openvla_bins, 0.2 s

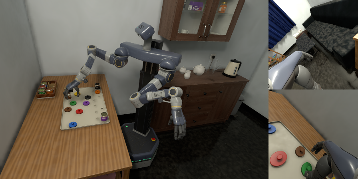R -497 56 1238, -13 86 49, -85 15 -50, 65, tips 15 6 124, 24 86 125, 6 87 125, -10 40 66, -21 40 59. L 238 252 943, -9 86 51, -17 -52 84, 96, tips 15 12 123, 21 -106 124, 4 -106 125, -13 -107 122, -28 -104 102. Base. Camera 817, 9 -86 -50

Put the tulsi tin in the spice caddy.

161 140 115 129 119 122 174 128 128 128 128 128 128 128 128 128 128 128 128 128 128 128 128 128 128 128 128 128 255 128 128 128 128 128 128 128 128 128 128 128 128 128 128 128 128 128 128
